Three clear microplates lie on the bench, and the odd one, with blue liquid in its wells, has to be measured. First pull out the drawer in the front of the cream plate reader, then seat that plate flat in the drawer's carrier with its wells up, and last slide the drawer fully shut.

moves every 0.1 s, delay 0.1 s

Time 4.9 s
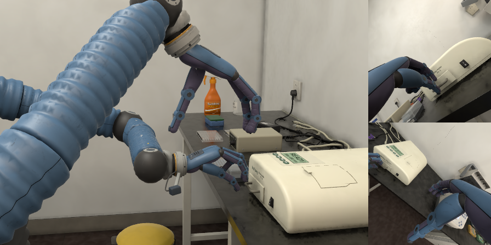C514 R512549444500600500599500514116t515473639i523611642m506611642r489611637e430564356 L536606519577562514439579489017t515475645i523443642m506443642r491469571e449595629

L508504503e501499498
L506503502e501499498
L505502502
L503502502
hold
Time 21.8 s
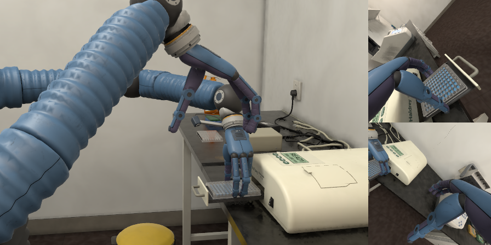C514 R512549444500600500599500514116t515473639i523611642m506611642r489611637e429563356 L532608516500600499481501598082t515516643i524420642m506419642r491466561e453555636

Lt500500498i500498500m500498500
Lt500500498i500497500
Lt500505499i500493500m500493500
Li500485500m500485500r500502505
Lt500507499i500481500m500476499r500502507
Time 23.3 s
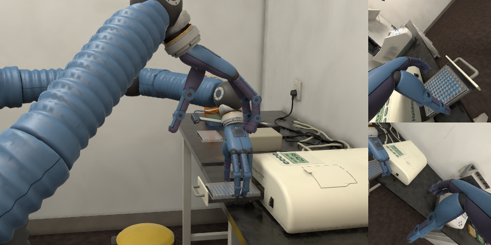C514 R512549444500600500599500514116t515473639i523611642m506611642r489611637e430564356 L532605517500600499481501598105t515519642i524399642m506399642r491469570e453553636

L492478499e501492497
L494485500
L496493501
hold
hold
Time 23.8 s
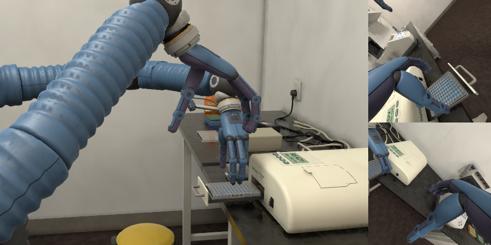C514 R512549444500600500599500514116t515473639i523611642m506611642r489611637e429563356 L529597516500600499481501598104t515518641i524399642m506399642r491469570e452548637

hold
L492498501500500499500t500498500i500501500m500502500
L483498501501500497500t500495500i500505500m500505500
L470497502501500495500t499494503i500508500m500509500e492493516
L459497503501500493500t499490500i500510500m500510500e488489522
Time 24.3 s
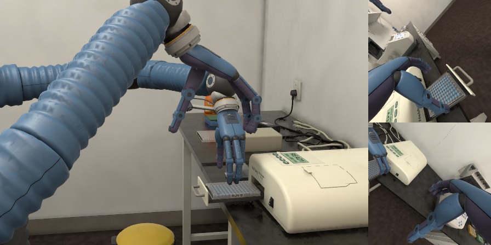C514 R512549444500600500599500514116t515473639i523611642m506611642r489611637e429563356 L526597516502600500481501598100t516515641i524400642m506401642r491469570e451548639

L452497504501501492500t500490500i500510500m500511500e486488524
L450497503502501491500t500489499i500511500m500511500
L452506503502500492500i500511500m500511500
L459514503501500493500i500511500m500511500
L475525503t500494499i500511500m500511500e496506507
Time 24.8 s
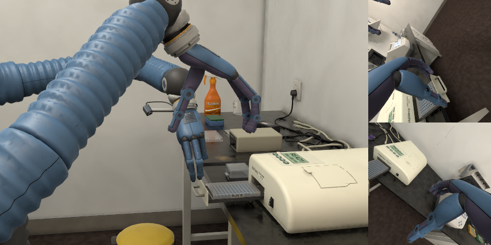C514 R512549444500600500599500514116t515473639i523611642m506611642r489611637e429564356 L503597518517598503482501598072t514505644i524417642m506418642r491469570e444540652

L492531502500500499500t500495500i500511500m500506500e502514499
L506524502t500493501i500505500m500505500e504516497
L514513503t500490501i500504500m500504500e505512494
L522503505t500489501m500503500
L527500506t500493501i500505499m500504499r500500499
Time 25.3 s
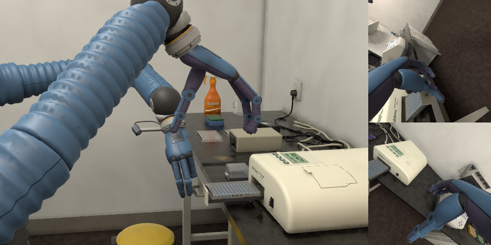C514 R512549444500600500599500514116t515473639i523611642m506611642r489611637e430564356 L501610519520598503482501598049t515494644i524430642m506430642r491469570e443545654

L534499508t501483502i499509497m500509497r500499496
L540498509t500499500i500499500m500500501r501500500e508508488
L541498509r500500501e509507486
L540498508m500494502e510509484
L537498508e509510485
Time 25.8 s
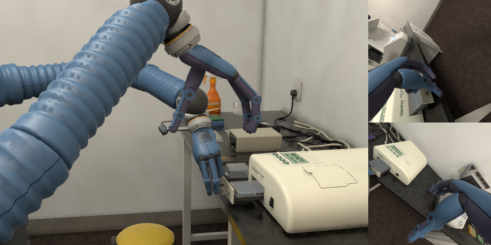C514 R512549444500600500599500514116t515473639i523611642m506611642r489611637e430564356 L520610522520598503482501598036t515484645i524433642m507433642r492469570e446548650

L533497507m499497500
L522498505
L512499503m499499500
L507498503
L506497502m500501500
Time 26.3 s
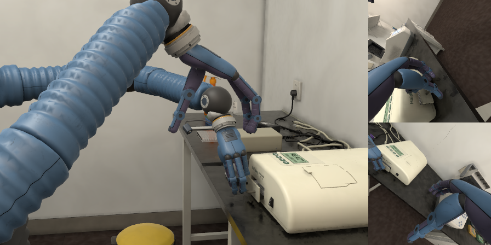C514 R512549444500600500599500514116t515473639i523611642m506611642r489611637e429563356 L534610525520598503482501598041t515486644i524431642m506429642r491469570e449551645

L505498502
L504498501m500502500
L502498501
Lm500501500
hold
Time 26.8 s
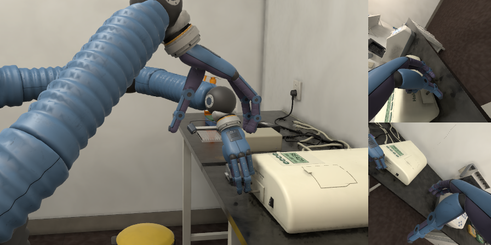C514 R512549444500600500599500514116t515473639i523611642m506611642r489611637e429563356 L537610525520598503482501598040t515486644i524431642m506431643r491469570e449552644

Lm500501499
L499498501t500502500i500498500m500499499
L494497500t500505499i500495500m500495499
L487495499t500508499i500492500m500490500
L477491498t500511499i500490500m500488500e496491507
L470485498500499500500t500512498i500490500m500490500
L467475499t500508499
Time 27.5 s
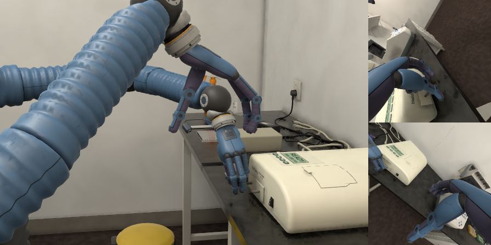C514 R512549444500600500599500514116t515473639i523611642m506611642r489611637e429563356 L532609525521598503482501598056t515493644i524423642m506422642r491469570e448550646

L465467500
L466466501e492481510
L469468501e492481509
L477476501
L485484501
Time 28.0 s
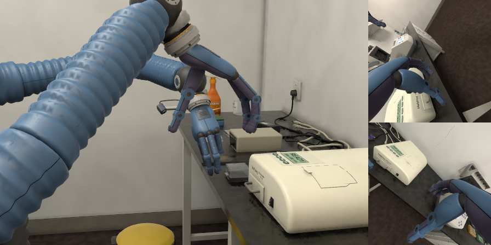C514 R512549444500600500599500514116t515473639i523611642m506611642r489611637e429564356 L515594524521598503481501598070t515501643i524416642m506416642r491469570e443539653

L493492501
hold
hold
hold
hold
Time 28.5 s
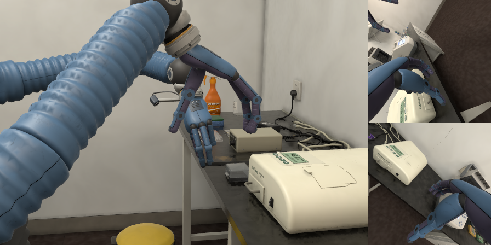C514 R512549444500600500599500514116t515473639i523611642m506611642r489611637e429564356 L512590525520598503481501598070t515501643i524416642m506416642r491469570e441537655

hold
hold
hold
hold
hold
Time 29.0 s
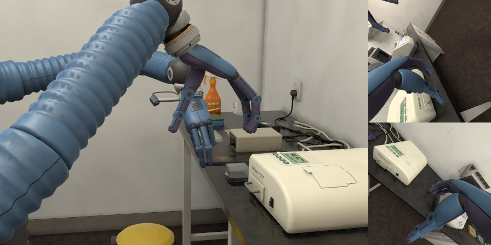C514 R512549444500600500599500514116t515473639i523611642m506611642r489611637e429564356 L512590525520598503481501598070t515501643i524416642m506416642r491469570e442537655

hold
hold
hold
hold
hold
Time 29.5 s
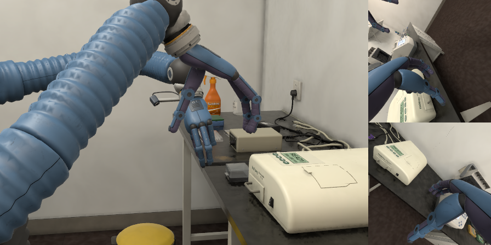C514 R512549444500600500599500514116t515473639i523611642m506611642r489611637e429564356 L512590525520598503481501598070t515501643i524416642m506416642r491469570e442537655

done
